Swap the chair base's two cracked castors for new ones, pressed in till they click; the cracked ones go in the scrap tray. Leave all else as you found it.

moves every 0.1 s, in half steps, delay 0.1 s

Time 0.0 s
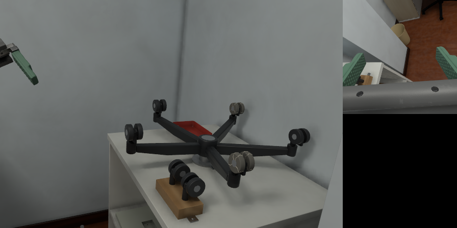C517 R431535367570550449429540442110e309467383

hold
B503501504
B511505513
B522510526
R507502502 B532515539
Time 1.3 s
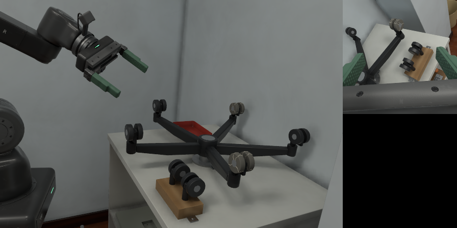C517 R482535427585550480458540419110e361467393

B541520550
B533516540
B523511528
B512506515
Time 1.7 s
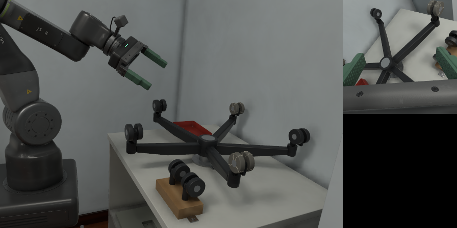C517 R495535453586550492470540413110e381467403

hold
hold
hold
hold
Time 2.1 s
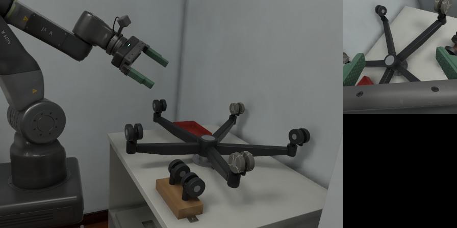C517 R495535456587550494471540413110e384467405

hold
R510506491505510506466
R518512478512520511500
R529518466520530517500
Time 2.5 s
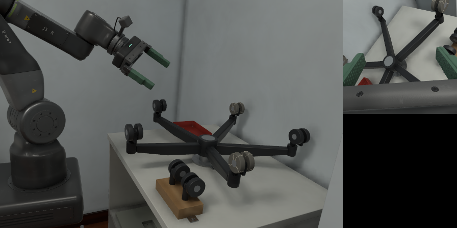C517 R496536454585552491465541416110e384467406

R537524457527540521500
R541528453533546522500
R540530451536550522500
R538532453537550521500
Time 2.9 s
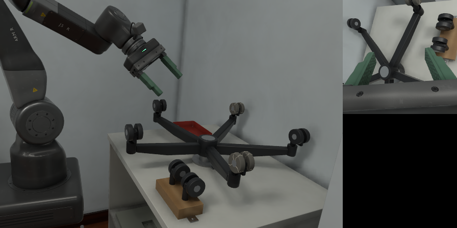C517 R504541445571568481436550441076e389463417

R540532454537550521500
R540532454540550518500
R539532457540550515500
R539530460542550514500
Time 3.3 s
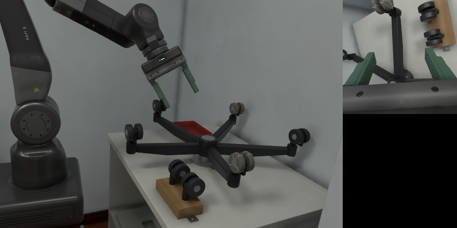C517 R513548434552583480415550485076e400460429

R541528461542548511500
R543528462542548508500
R546526462544548507500
R548524460545548503500
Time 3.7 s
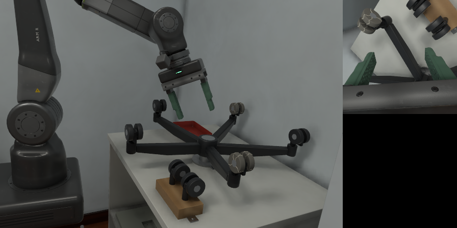C517 R522555426540591492414540533076e415459435

R549524459545546500500
R552522459545546500500
R555518459546546497500
R554516458543544494500
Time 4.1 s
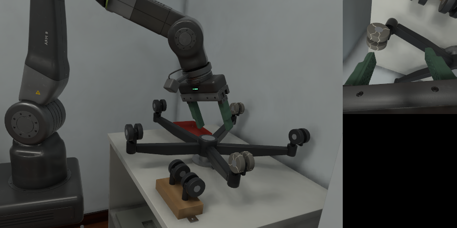C517 R534560417540591511433520572076e431460434

R549512459537538491500
R537508467530530492500
R525504477520520493500
R512502489510510496500
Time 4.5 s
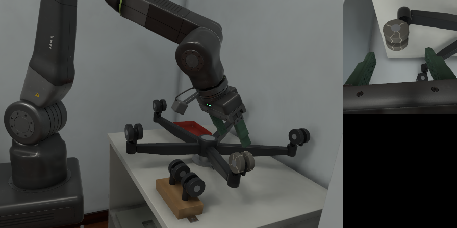C517 R544563409549584523456502590076e442463428

hold
R499498501
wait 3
R497498503
hold
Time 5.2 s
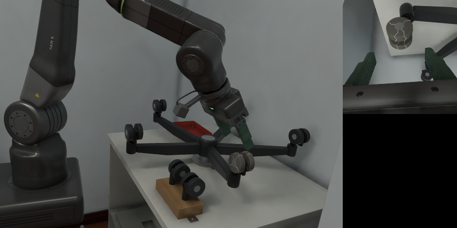C517 R545563408550583524458500591076e444463427

R497498503
hold
hold
hold
R499514501
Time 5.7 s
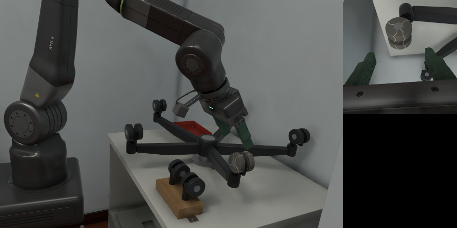C517 R545563408550583524458500591076e444463427

R501530504
R508548506
R515560511
R523562514
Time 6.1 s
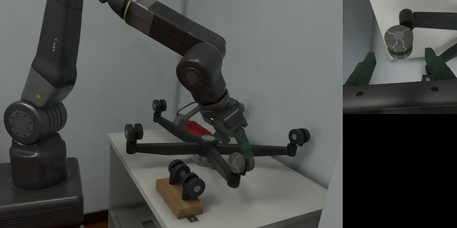C517 R546571409550583524458500591076e448465426

R526554514
R522538513
R514526509500502500460
R505512506500502500460
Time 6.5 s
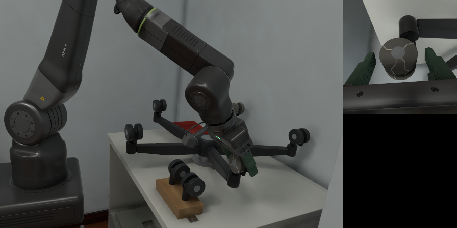C517 R551582412550583524458500591076e458469425

R501502501499500499460
hold
R497498500500500500460
R497498500500500500490
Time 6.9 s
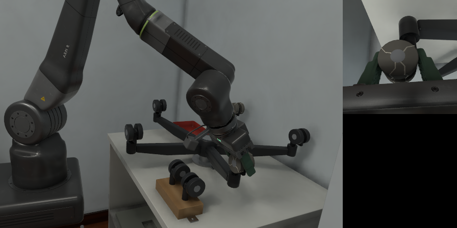C517 R552583412550583523458500591051e460470425

R497498500500500500490
R497498500500500500490
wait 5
R497492500
R497484500
R497472500
R496466501
R499470501
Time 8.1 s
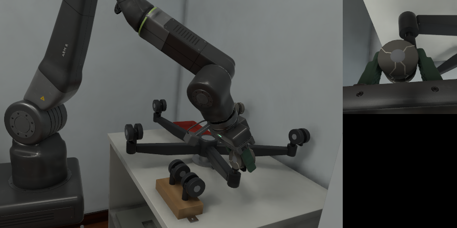C517 R552579412551583523458500591051e458469426

R499472501
R497480500
hold
hold
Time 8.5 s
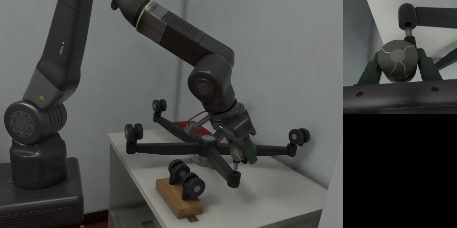C517 R552575412550583523458500591051e455467426

hold
R495492518500500503500
R493484538498500507500
R489482566494500511500
R486484590492500515500
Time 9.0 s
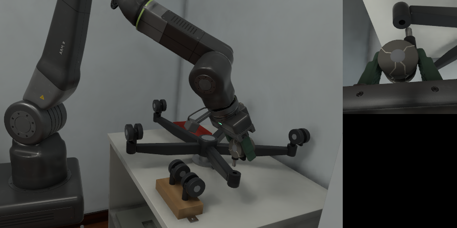C517 R551574416548585523458499591051e454467428

R482488609490500519500
R482492618492500521500
R481496621492502521500
R479498621492502521500
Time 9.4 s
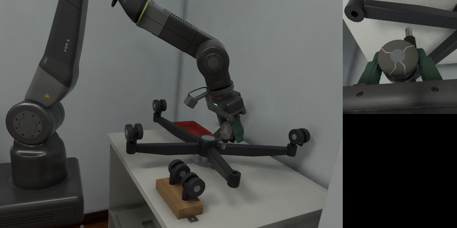C517 R548571438536592516458500591051e451465438

R480500622492500521500
R481502621492500521500
R480504619492500521500
R480506619493500522500
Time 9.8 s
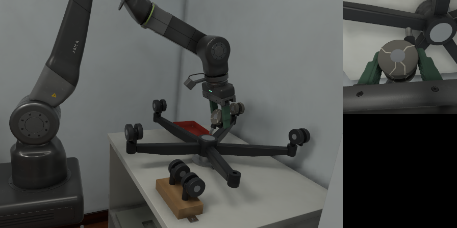C517 R544572465521597509459500591051e453467449

R480508619493502522500
R480512619492502521500
R480516619492500521500
R482520618493500522500
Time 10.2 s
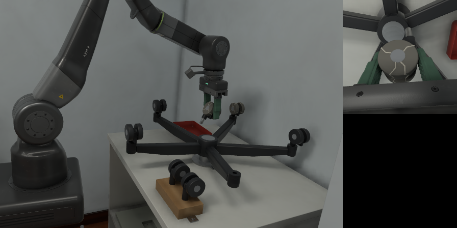C517 R540574491505600502460500592051e460473462

R482524615493500522500
R480530614492500521500
R481538611492502521500
R482548607492502521500
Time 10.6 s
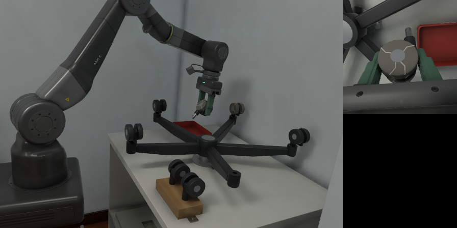C517 R536579517489599495460500592051e468485480

R485560588493500519500
R486568569495500518500
R491560538496502514500
R495546515498502510500
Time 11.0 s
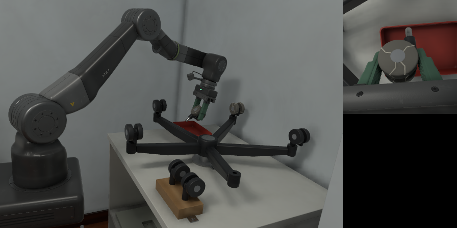C517 R533592538474596488461501592051e476503496

R499524501
R499506499
hold
hold
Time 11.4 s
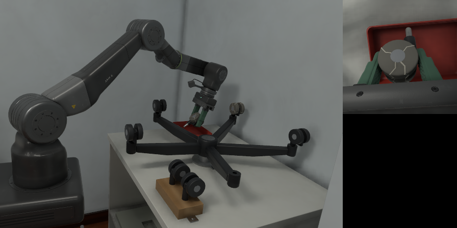C517 R532599540469594488462500592051e478509499

hold
hold
R499496496
R500496494
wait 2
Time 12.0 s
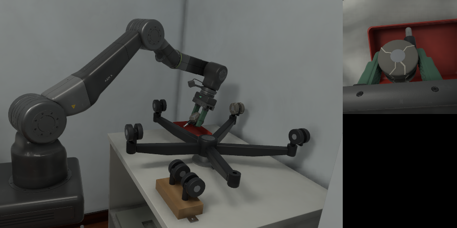C517 R532599540470594488462500592051e478508499

hold
R500512497
R500526497
R502534496
R502532496500500500500
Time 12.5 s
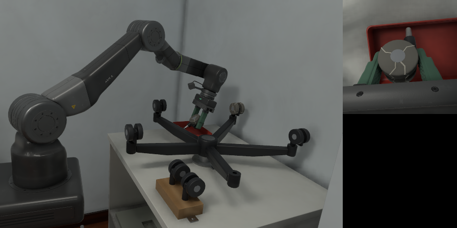C517 R533602540469594487462500592051e479510499

R499528496
R499520499
R499510499
hold
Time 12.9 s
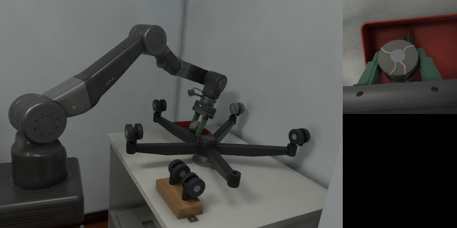C517 R533608539469594487462500592051e481513500

hold
R499500499500500500510
hold
hold
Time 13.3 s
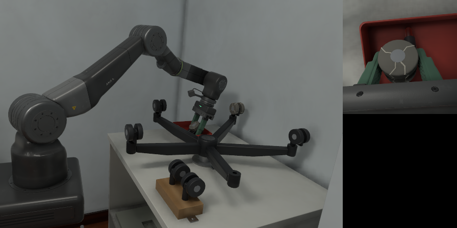C517 R533609539469594487462500592051e481513501

hold
hold
hold
hold
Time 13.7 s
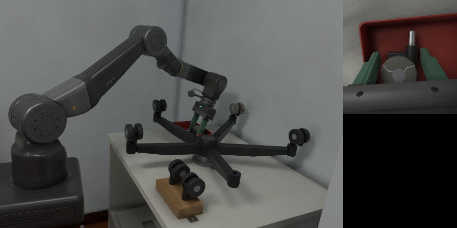C517 R533609539469594487462500592061e481514501

hold
R499476496
R499452496500500497503
R498436486503500495500
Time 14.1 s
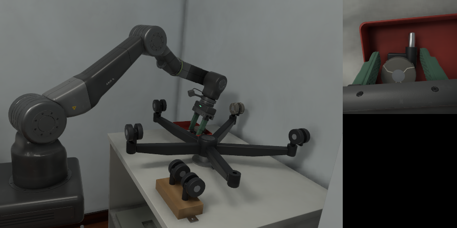C517 R533607539469594487462500592061e480513500

R496432469505498490500
R494432439506498486500
R488438414507500483500
R485448396508500482500
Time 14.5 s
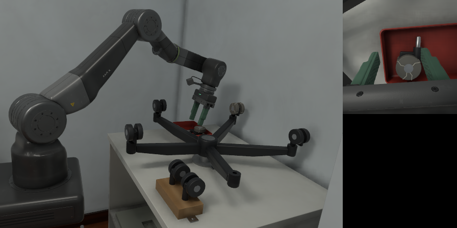C517 R532593532476597490461500592064e475499492

R484456389507500481500
R483464384507498481500
R483472381507498481500
R483478381508500482500
